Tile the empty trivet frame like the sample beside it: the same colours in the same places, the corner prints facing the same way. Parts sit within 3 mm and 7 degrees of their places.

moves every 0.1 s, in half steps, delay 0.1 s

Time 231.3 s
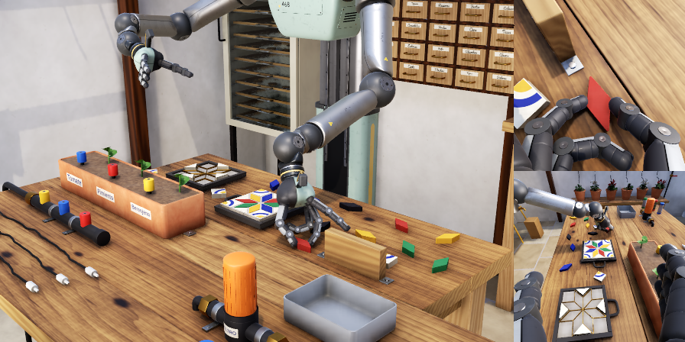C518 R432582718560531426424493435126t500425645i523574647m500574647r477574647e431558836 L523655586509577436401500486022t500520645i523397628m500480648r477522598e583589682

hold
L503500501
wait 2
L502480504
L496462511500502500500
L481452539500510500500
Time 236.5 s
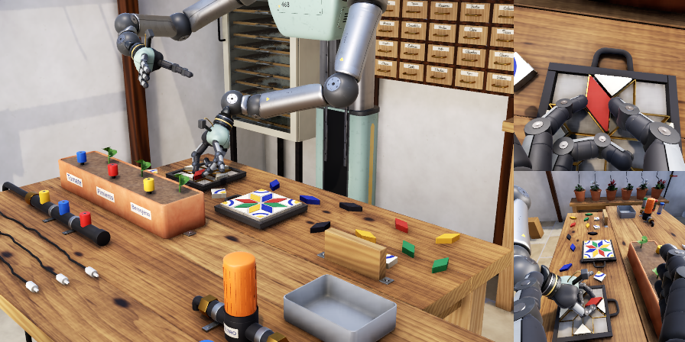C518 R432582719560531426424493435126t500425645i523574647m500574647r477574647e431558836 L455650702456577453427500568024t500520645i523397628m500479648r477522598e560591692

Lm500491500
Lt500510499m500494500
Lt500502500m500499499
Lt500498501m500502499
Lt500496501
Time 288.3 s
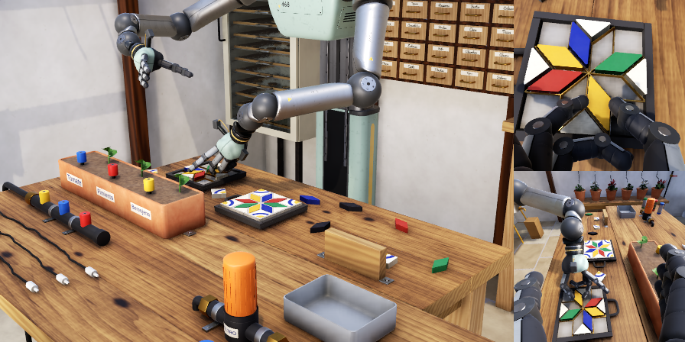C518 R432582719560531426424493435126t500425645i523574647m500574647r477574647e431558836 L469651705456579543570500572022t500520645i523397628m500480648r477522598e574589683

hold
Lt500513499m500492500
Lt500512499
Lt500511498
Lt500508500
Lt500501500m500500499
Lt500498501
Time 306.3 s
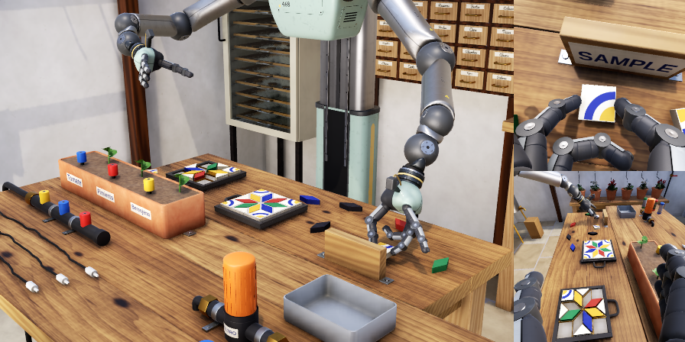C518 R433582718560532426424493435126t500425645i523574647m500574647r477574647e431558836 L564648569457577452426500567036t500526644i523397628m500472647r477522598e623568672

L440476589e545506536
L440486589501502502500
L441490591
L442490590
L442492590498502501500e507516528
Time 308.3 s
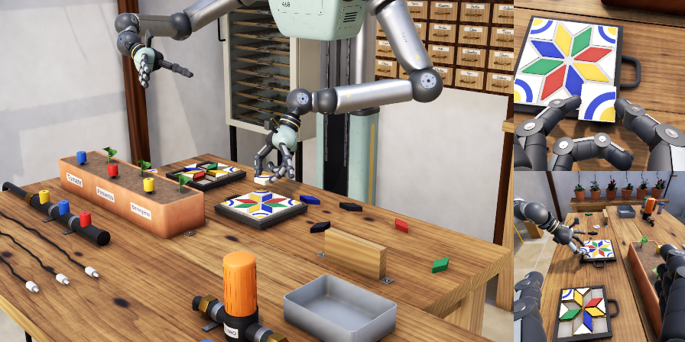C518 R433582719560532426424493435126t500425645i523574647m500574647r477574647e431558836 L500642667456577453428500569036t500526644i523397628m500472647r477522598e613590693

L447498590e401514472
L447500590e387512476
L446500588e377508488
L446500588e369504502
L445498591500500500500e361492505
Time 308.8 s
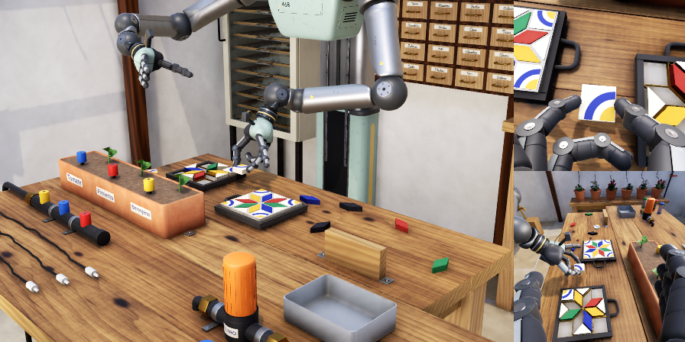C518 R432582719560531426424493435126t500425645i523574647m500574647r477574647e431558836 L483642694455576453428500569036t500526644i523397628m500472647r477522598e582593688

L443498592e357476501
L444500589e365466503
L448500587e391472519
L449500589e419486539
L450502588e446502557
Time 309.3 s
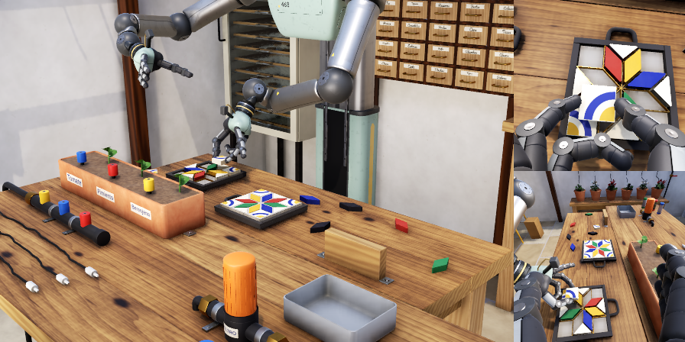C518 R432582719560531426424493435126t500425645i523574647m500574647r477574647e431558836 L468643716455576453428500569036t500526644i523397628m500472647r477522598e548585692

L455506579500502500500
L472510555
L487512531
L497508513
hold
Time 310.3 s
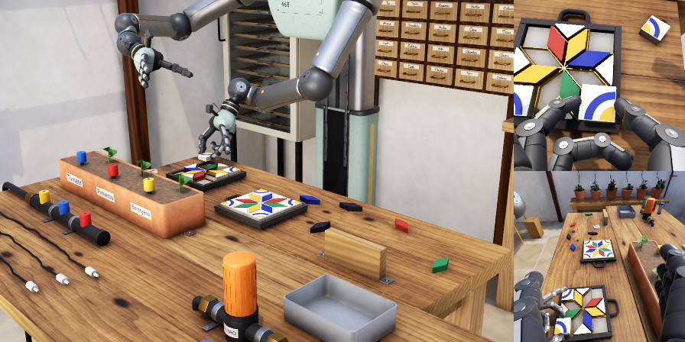C518 R432582719560531426424493435126t500425645i523574647m500574647r477574647e431558836 L459646731455576454428501570036t500526644i523397628m500472647r477522598e543588704

L503506501500498500500
L503508501
L503508501
L503506501
L504504500
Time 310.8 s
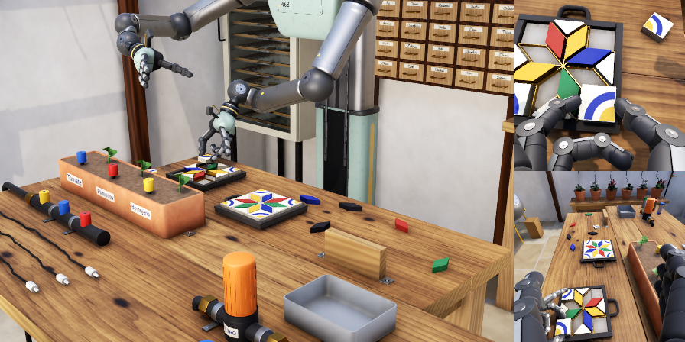C518 R432582719560531426424493435126t500425645i523574647m500574647r477574647e431558836 L459648731456577453428501569036t500526644i523397628m500472647r477522598e545590707

L504502500
hold
hold
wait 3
L504496498
hold
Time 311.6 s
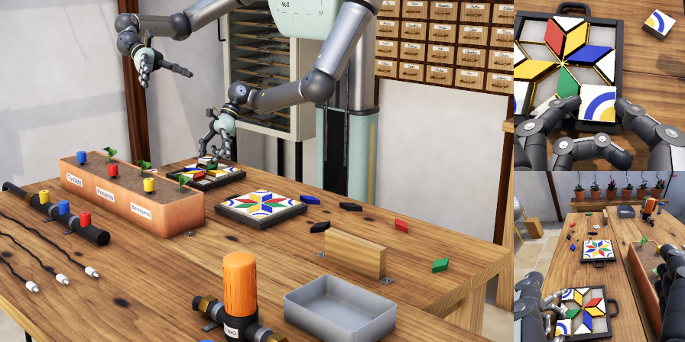C518 R432582719560531426424493435126t500425645i523574647m500574647r477574647e431558836 L459649731456577453428501569036t500526644i523397628m500472647r477522598e545590707

L504498500
L504498500
hold
Lt500511500m500492500
Lt500516500m500490500
Lt500516500m500490500
Lm500493500
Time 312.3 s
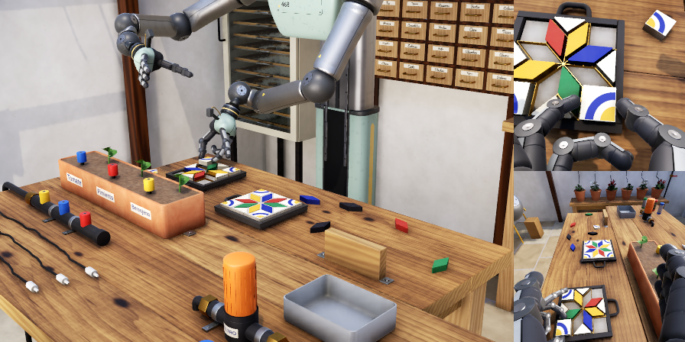C518 R432582719560531426424493435126t500425645i523574647m500574647r477574647e431558836 L459649731456577453428501569055t500537645i523397628m500465647r477522598e545590706

Lt500501500m500499500
Lt500497500m500502500
Lt500495501
hold
Lt500498500
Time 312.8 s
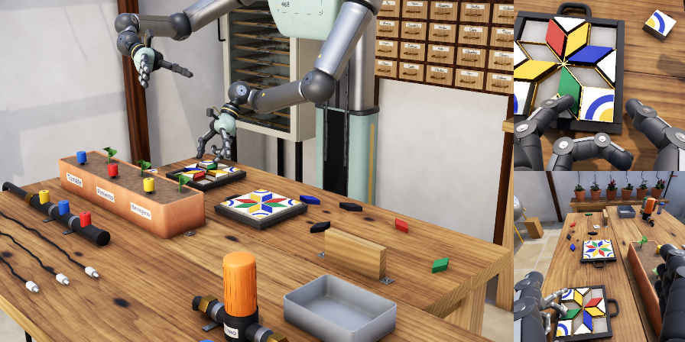C518 R432582719560531426424493435126t500425645i523574647m500574647r477574647e431558836 L459649731456577453428501569056t500538645i523397628m500464647r477522598e545590706

hold
hold
L499482498500502500500
L490468498500504500500
L465468493502516499500
L439474486502526499500
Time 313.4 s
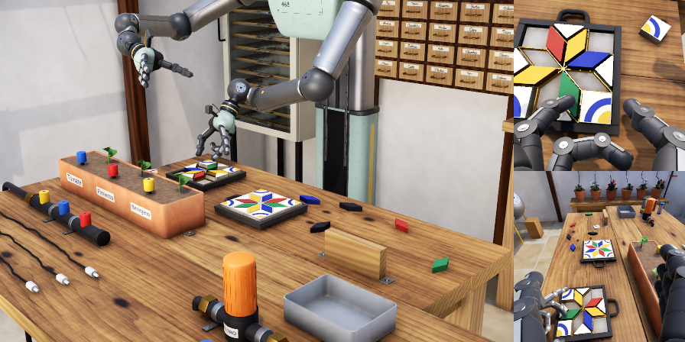C518 R432582719560531426424493435126t500425645i523574647m500574647r477574647e431558836 L455644731453577456432501573054t500536645i523397628m500465647r477522598e546590705

L429486480500530500500
L425492480501534502500e533526535
L426498482501534502500
L425500480501534502500
L425502480501534502500
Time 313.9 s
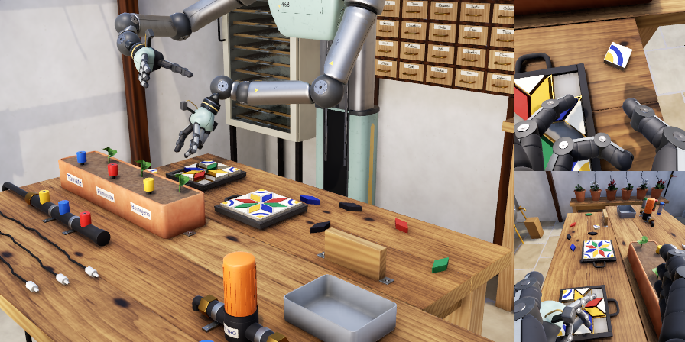C518 R432582719560531426424493435126t500425645i523574647m500574647r477574647e431558836 L433642725443577471456501590054t500536645i523397628m500465647r477522598e552596714

L426506482501532502500
L430512482501532502500
L438520484503528501500e452474498
L463524489503518501500e462476483
L488524495e479486490
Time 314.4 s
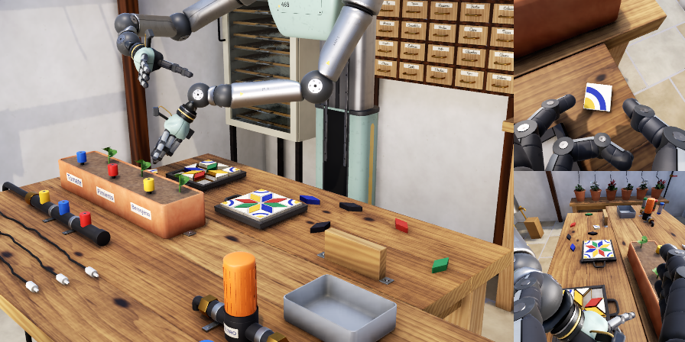C518 R432582719560531426424493435126t500425645i523574647m500574647r477574647e431558836 L416645721437577486479501598054t500536645i523397628m500465647r477522598e542591716

L502516499
hold
hold
hold
L502510499
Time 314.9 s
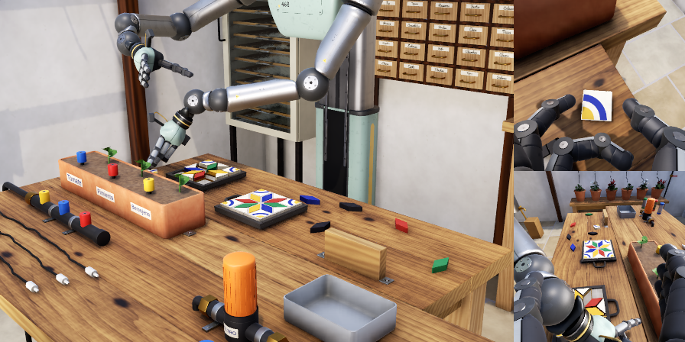C518 R432582719560531426424493435126t500425645i523574647m500574647r477574647e431558836 L415648721437577488481500598054t500536645i523397628m500465647r477522598e541591716

L504520498
L506522499
L504518500
L504514500
L503510501
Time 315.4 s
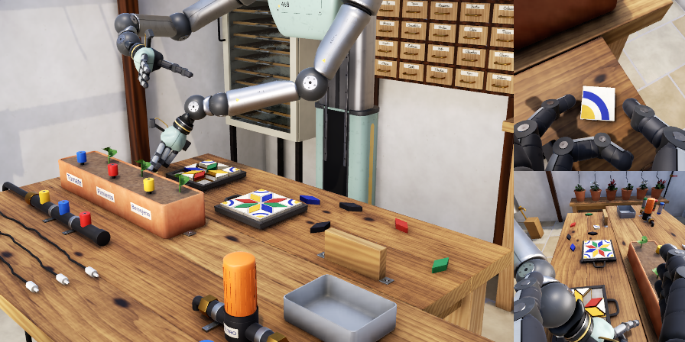C518 R432582719560531426424493435126t500425645i523574647m500574647r477574647e431558836 L416654720437577488481500598054t500536645i523397628m500465647r477522598e541591717

L503506501
L502500499
hold
hold
Lt500490500m500509500
Lm500510500
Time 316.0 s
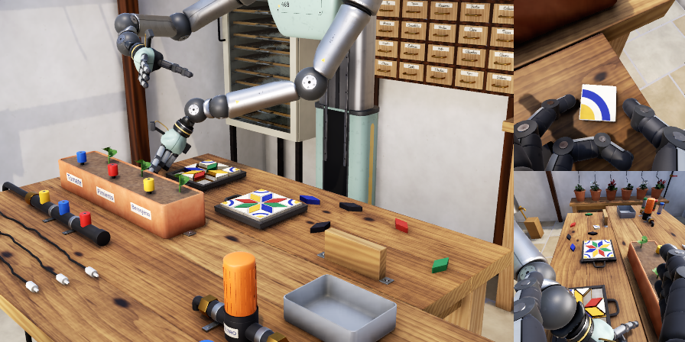C518 R432582719560531426424493435126t500425645i523574647m500574647r477574647e431558836 L415655720437577488481500598047t500533645i523397628m500468647r477522598e541591718

hold
Lm500505499
Lt500496500m500504499
Lt500494500m500507498
Lt500493500m500509498
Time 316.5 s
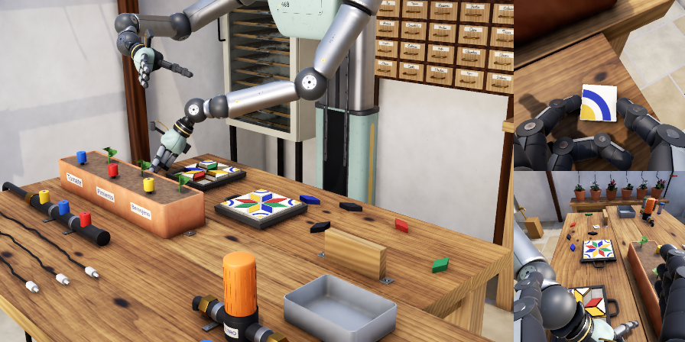C518 R432582719560531426424493435126t500425645i523574647m500574647r477574647e431558836 L415655720437577488481500598037t500528645i523397628m500473647r477522598e541591718

Lt500492499m500511497
Lt500491498m500513497
Lt500491497
hold
hold
L504478500
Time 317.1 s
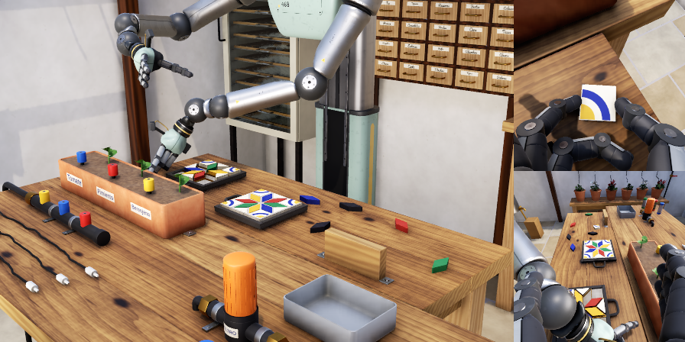C518 R432582719560531426424493435126t500425645i523574647m500574647r477574647e431558836 L415655720437577488481500598036t500526645i523397628m500473647r477522598e541591718

L507458496500504500500
L524448486500516500500
L542448472500526500500e546516459
L554462461500534500500e551514459
L558476459503538501500e545510466
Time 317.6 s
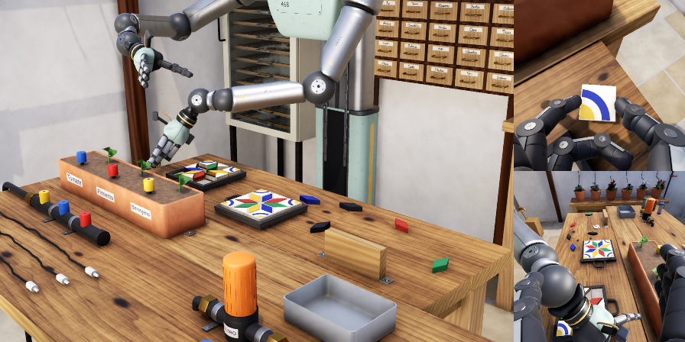C518 R432582719560531426424493435126t500425645i523574647m500574647r477574647e431558836 L421644716436577496495501600036t500526645i523397628m500473647r477522598e551594710

L559488461503538501500
L558492459500538500500
L558494459500538500500
L558496459502538499500
L558498459502538499500
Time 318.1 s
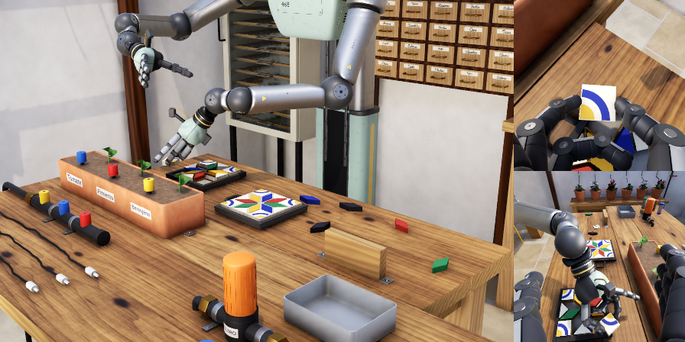C518 R432582719560531426424493435126t500425645i523574647m500574647r477574647e431558836 L437642706438576518530501595036t500526645i523397628m500473647r477522598e559594701

L558498459502538499500
L558500459502538499500
L558500459502536499500
L555504463502536499500
L550510466502532499500e492462444
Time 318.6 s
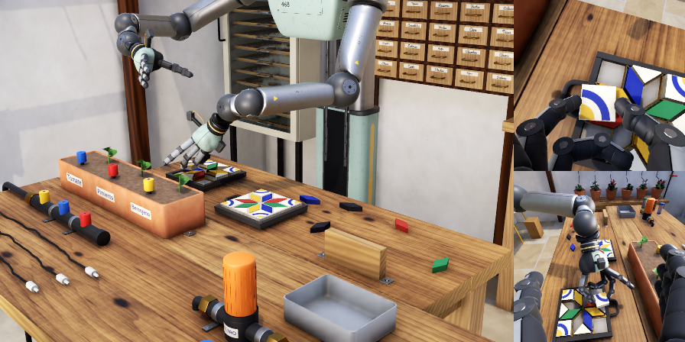C518 R432582719560531426424493435126t500425645i523574647m500574647r477574647e431558836 L452642695449577539561501579036t500526645i523397628m500473647r477522598e560588688

L533516477502522499500e494466454
L520520486500512500500e492480475
L510514497
L504502500
hold
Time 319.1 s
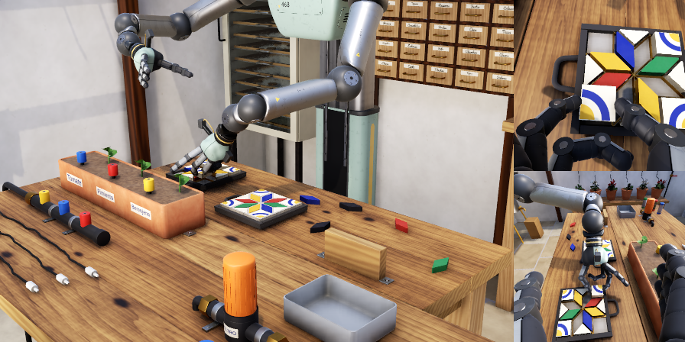C518 R432582719560531426424493435126t500425645i523574647m500574647r477574647e431558836 L458646691455576546572500570036t500526645i523397628m500473647r477522598e560584681

hold
L504504496
L508510494
L506512495500498500500
L505510497
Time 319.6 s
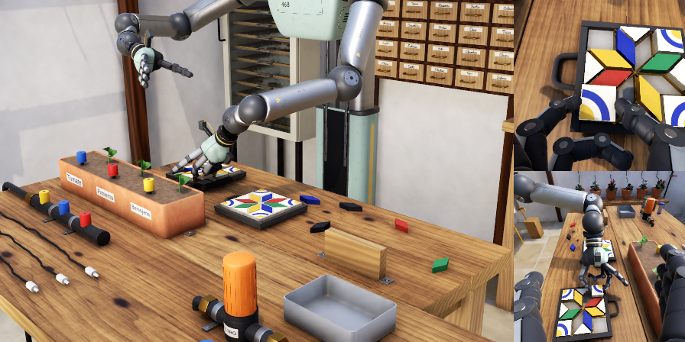C518 R432582719560531426424493435126t500425645i523574647m500574647r477574647e431558836 L459648690455577546571500570036t500526645i523397628m500473647r477522598e561584681

L504506500
L503504501
hold
hold
hold
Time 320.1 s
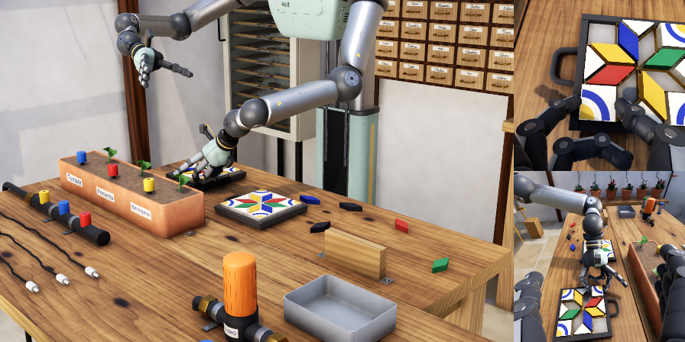C518 R432582719560531426424493435126t500425645i523574647m500574647r477574647e431558836 L459650690455577546571500570036t500526645i523397628m500473647r477522598e560584682

Lt500515500m500490500
Lt500516500
Lt500516499m500490500
Lt500509499
Lt500500499m500500499
Lt500495500m500502500
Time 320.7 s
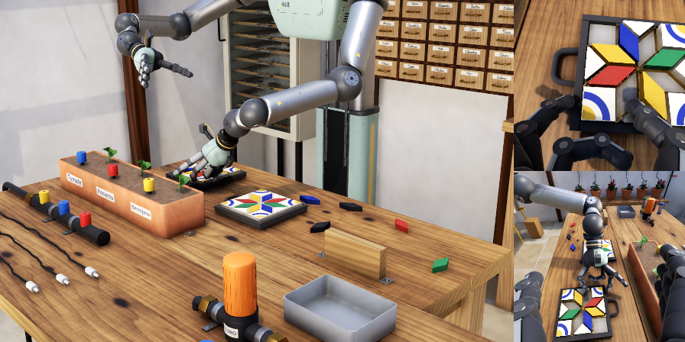C518 R432582719560531426424493435126t500425645i523574647m500574647r477574647e431558836 L459649690455577546571500570059t500540644i523397628m500464647r477522598e560584682

Lt500491501
Lt500493501
Lt500498500m500501500
Lt500501500
Lt500502500
Lt500502500
L504496500
L509482495500498500500
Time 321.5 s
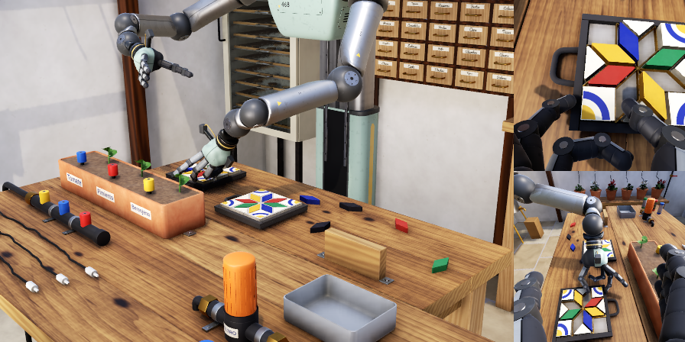C518 R432582719560531426424493435126t500425645i523574647m500574647r477574647e431558836 L459650690455577546571500570052t500535645i523397628m500465647r477522598e561584682

L516470487500492500500
L534470465500480500500
L554476443500470500500
L563482434500466500500
L565490433500464500500
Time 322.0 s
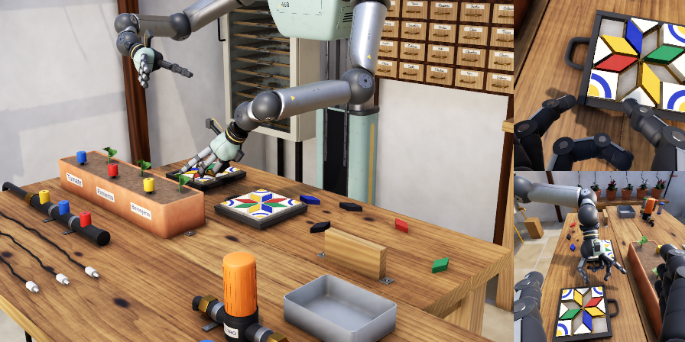C518 R432582719560531426424493435126t500425645i523574647m500574647r477574647e431558836 L468643680448577537558500581053t500536645i523397628m500465647r477522598e576587680

L563494434500464500500
L561494435501464502500
L561496435501464502500
L563498434500464500500
L561496435498464501500
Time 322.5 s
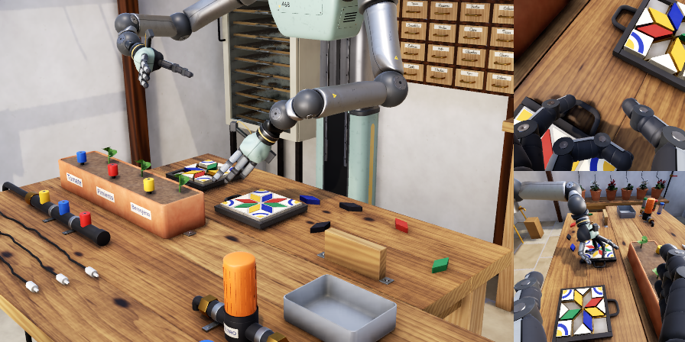C518 R432582719560531426424493435126t500425645i523574647m500574647r477574647e431558836 L485642661438577517527500596053t500536645i523397628m500465647r477522598e597588683

L561496435498464501500
L561498435500464500500
L560498436500466500500
L560500436500466500500
L559500434499464498500
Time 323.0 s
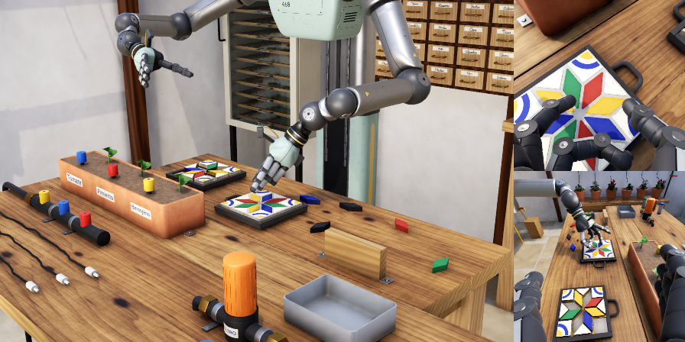C518 R433582718560531426424493435126t500425645i523574647m500574647r477574647e431558836 L501642642436576496493500600053t500536645i523397628m500465647r477522598e611587687

L559498434497464499500
L560498436498464501500
L561500435500464500500
L560500433500464500500
L557500435497464499500
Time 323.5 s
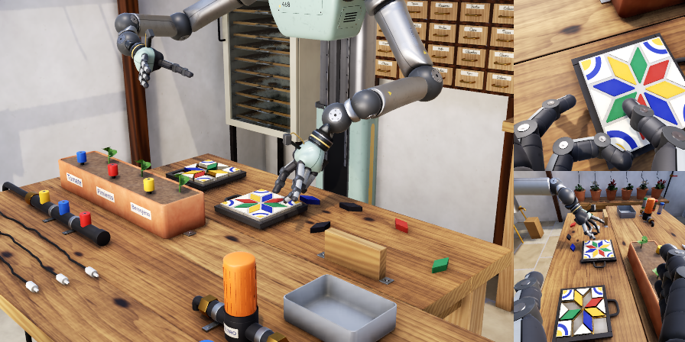C518 R433582718560531426424493435126t500425645i523574647m500574647r477574647e431558836 L519642621442577473457500590053t500536645i523397628m500465647r477522598e619587691

L558502437499464498500
L559500434500464500500
L558502437498464501500
L558504437497464499500e500500500
L557504435499464498500e495498494
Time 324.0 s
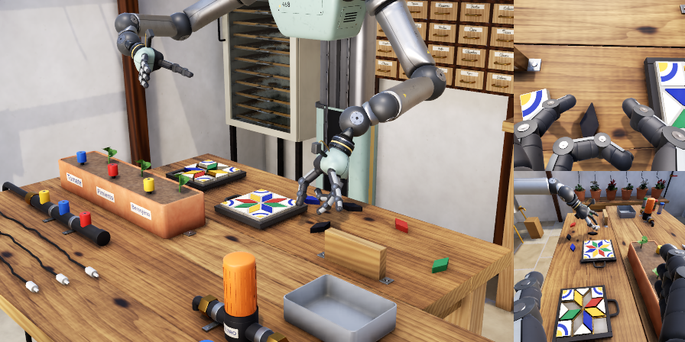C518 R433582718560532426424493435126t500425645i523574647m500574647r477574647e431558836 L534643604453577456431500573053t500536645i523397628m500465647r477522598e620587693

L553508437500466500500e489500492
L547516447500468500500e486504494
L533520463497478499500
L516522483497490499500
L505514497
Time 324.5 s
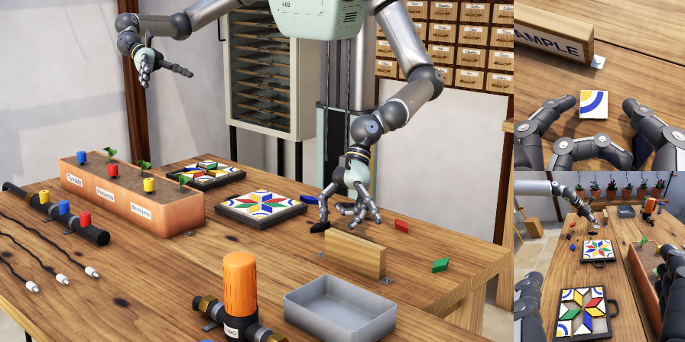C518 R433582718560532426424493435126t500425645i523574647m500574647r477574647e431558836 L546647590466577445415500552053t500536645i523397628m500465647r477522598e618588692

hold
hold
L501498502
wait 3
L499498503
hold
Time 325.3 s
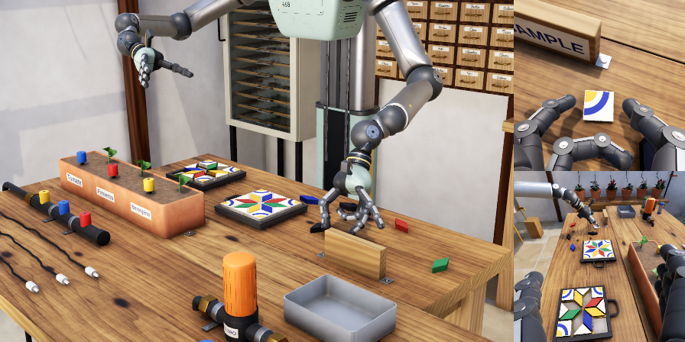C518 R433582718560532426424493435126t500425645i523574647m500574647r477574647e431558836 L546649590467577445414500552053t500536645i523397628m500465647r477522598e618588692

hold
hold
L501508502
L502520504
L502524504
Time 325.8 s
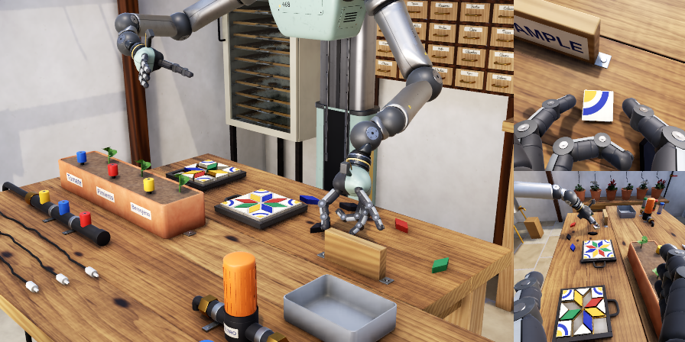C518 R433582718560532426424493435126t500425645i523574647m500574647r477574647e431558836 L546652590467577445414500552053t500536645i523397628m500465647r477522598e617588692

L501520502
L501516502
L502512504
L501504502
L501500502
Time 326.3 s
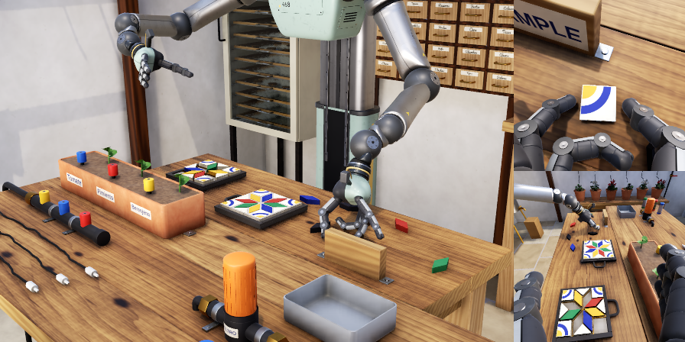C518 R433582718560532426424493435126t500425645i523574647m500574647r477574647e431558836 L546655590467577445414500552053t500536645i523397628m500465647r477522598e616589692

hold
hold
Lt500490500m500510500
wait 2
Lt500496500
Lt500496499m500505499
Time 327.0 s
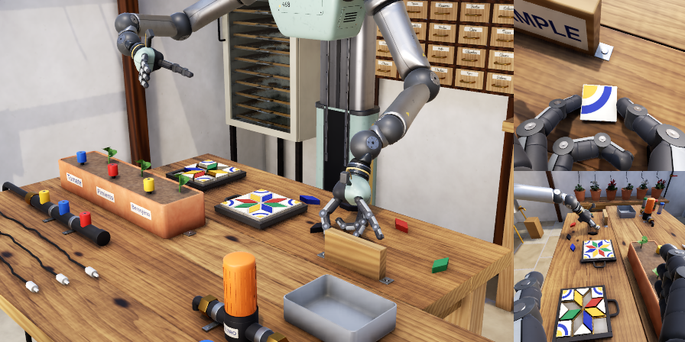C518 R433582718560532426424493435126t500425645i523574647m500574647r477574647e431558836 L546655590467577445414500552036t500527645i523397628m500473647r477522598e616589692

Lt500494499m500508498
Lt500492498m500510497
Lt500491498m500511497
Lt500490498m500513497
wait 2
L500480504
L494462510501502502500
L473454531501514502500e513494498
L454456555500524500500e513494500
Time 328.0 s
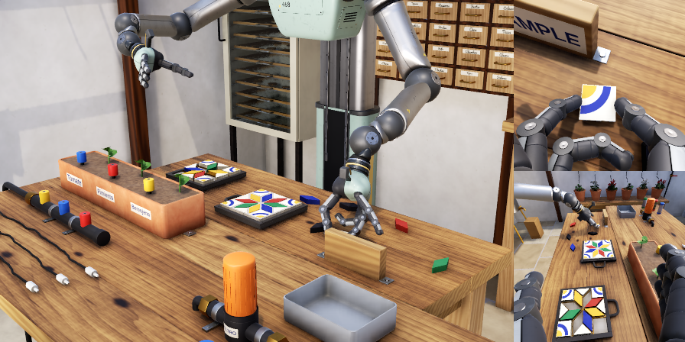C518 R433582718560532426424493435126t500425645i523574647m500574647r477574647e431558836 L545650592465577446415500553036t500526645i523397628m500473647r477522598e618588693

L441464570500530500500e509498504
L437478575500534500500e502500504
L434486578500536500500e496502502
L435490576500534500500e493504499
L433494576501534502500e489504496
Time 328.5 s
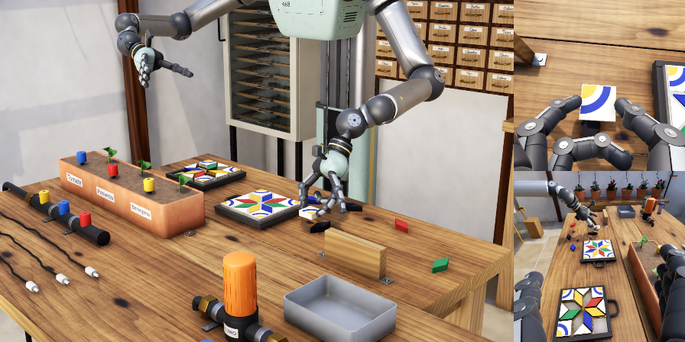C518 R433582718560531426424493435126t500425645i523574647m500574647r477574647e431558836 L527644611451577458435501576036t500526645i523397628m500473647r477522598e619588694

L432494577501534502500
L435494576500534500500
L435494575500534500500
L434494578501536502500
L435496575503534501500
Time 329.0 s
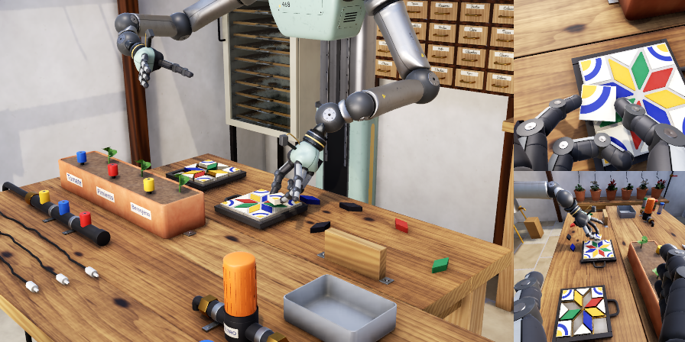C518 R433582718560532426424493435126t500425645i523574647m500574647r477574647e431558836 L508642633440576476463501593036t500526645i523397628m500473647r477522598e614590693

L433498576502534499500
L433498576500534500500
L435496576501534502500
L433496576501536502500
L433498576500534500500
